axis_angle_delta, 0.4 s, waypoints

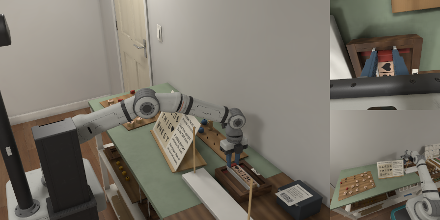R -176 -693 62, 1 0 -100, -3 -100 0, 29. Base. Camera -1184 59 978, 81 -36 -46, -43 -90 -5

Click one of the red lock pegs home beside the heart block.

position: 0.0 0.0 0.4; gripper: 4.4
base: 0.0 0.0 -0.1
